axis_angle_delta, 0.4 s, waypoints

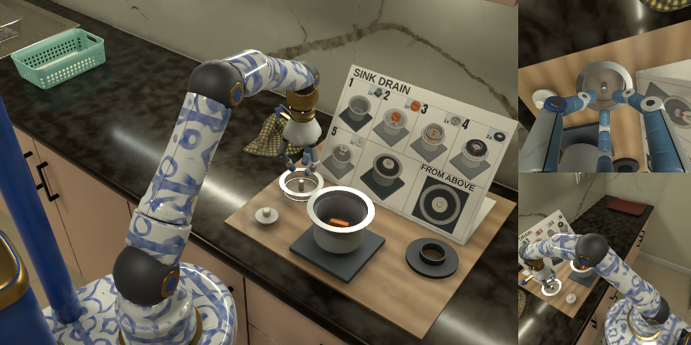R 574 168 87, 1 0 -100, 84 -55 1, 28, tips 0 -22 147, 19 11 146, -19 11 147. Base. Camera -161 -618 954, 47 61 -64, 78 -63 -3

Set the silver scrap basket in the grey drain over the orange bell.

position: -0.1 -0.2 -4.0; gripper: 2.8; thumb: 0.0 0.0 0.0; index: 0.0 0.0 0.0; middle: 0.0 0.0 0.0
base: 0.0 0.0 0.0
